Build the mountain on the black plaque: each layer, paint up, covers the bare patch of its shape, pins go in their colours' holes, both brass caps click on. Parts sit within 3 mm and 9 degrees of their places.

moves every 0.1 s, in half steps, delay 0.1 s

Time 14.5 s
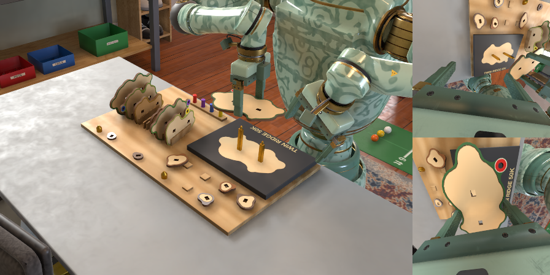C535 R530649499502600495560503580093e488614558 L555640457479590538451457576110e638598436

R508560498498504500500
R500546502
R500530502
hold
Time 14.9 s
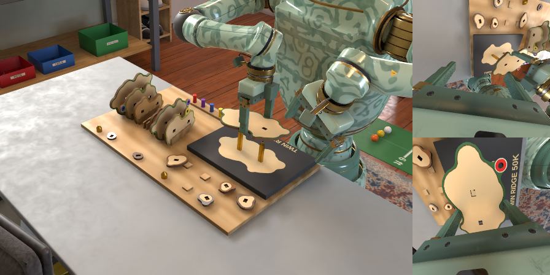C535 R533661498500600493566505575093e489620558 L554640457479590538451457576110e638598436

hold
hold
R500506502
R500510504502502500500
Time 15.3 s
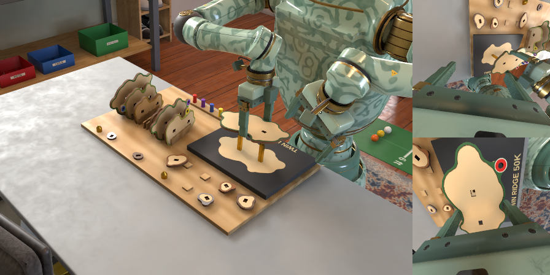C535 R533662498500600493566505575093e489620558 L555640457479590538451457576110e638598436

R500514504
R500516502
R500516502
R500512502
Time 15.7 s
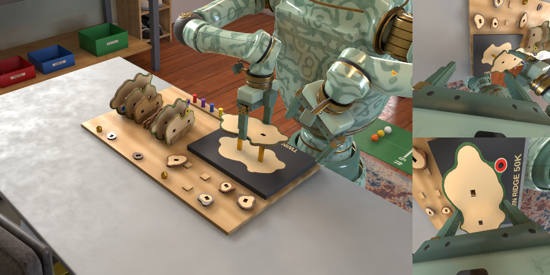C535 R533665498500600494567504574093e490622558 L555640457479590538451457576110e638598436

R500508500
hold
R502502498
R502504496
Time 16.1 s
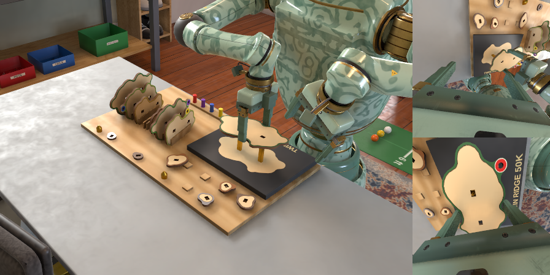C535 R533666498500600494567504574093e490623558 L555640457479590538451457576110e638598436

R502504496
hold
R500502502
R500504504
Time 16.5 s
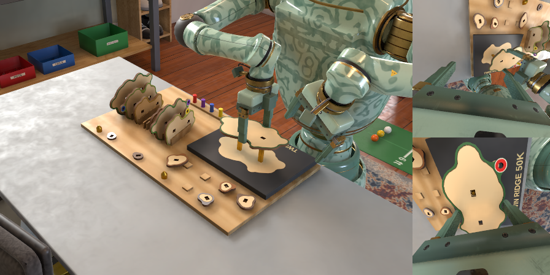C535 R533666497500600494567504574093e490623558 L554640457479590538451457576110e638598436

hold
hold
hold
R500508502504500504500
R500514502506498508500
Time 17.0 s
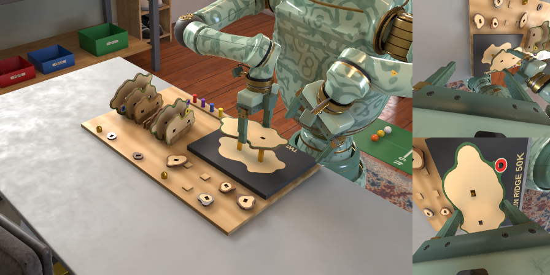C535 R533667498500600494567505575093e490623558 L555640457479590538451457576110e638598436

R500514502
R500510500502500502500
R500508500
hold
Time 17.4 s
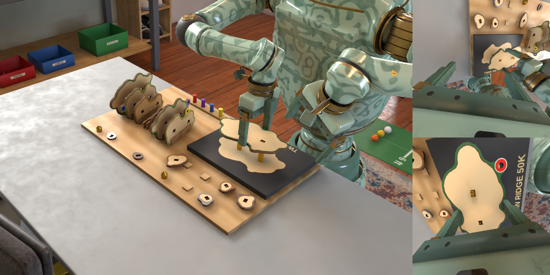C535 R533669498497600497566505575093e491622556 L555640457479590538451457576110e638598436

R500504500500502500500
R500504500500504500500
R502506502
R502506502500498500500
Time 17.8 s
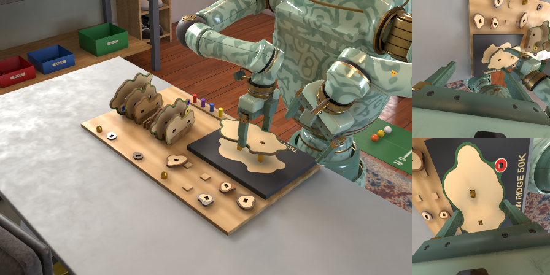C535 R533669498497600497567504574093e491623556 L555640457479590538451457576110e638598436

R502506502500498500500
hold
R500502500
hold
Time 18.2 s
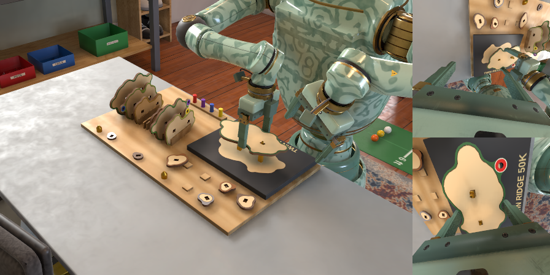C535 R533670498497600497566505575093e491623556 L554640457479590538451457576110e638598436

hold
R502506502504500496500
R502514502506500494500
R500522502506500494500
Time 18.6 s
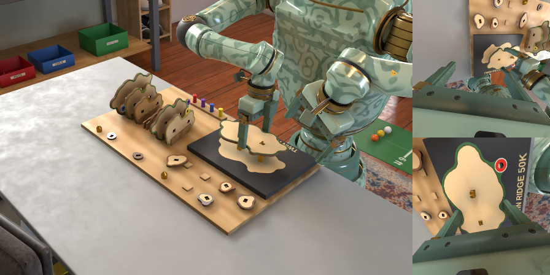C535 R533671498498600498566503575093e492624556 L555640457479590538451457576110e638598436

R500526502502500498500
R500534500
R500542500e502504502
R500540500
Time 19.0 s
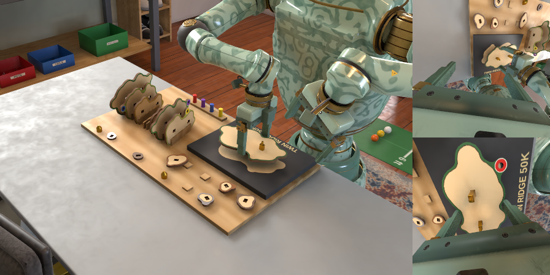C535 R533676498500600500566500575093e492627557 L555640457479590538451457576110e638598436

R502530502500500500510
R502518502
hold
R500502500
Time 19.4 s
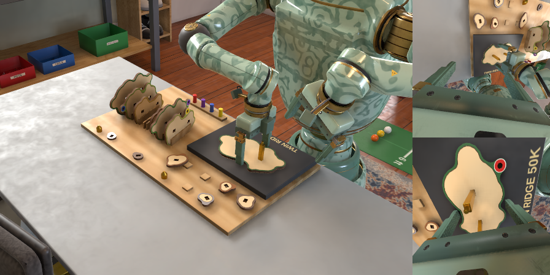C535 R533682498500600501566499575103e493629557 L554640457479590538451457576110e638598436

R500498500
R500480500
R500454502
R494420506500496500500
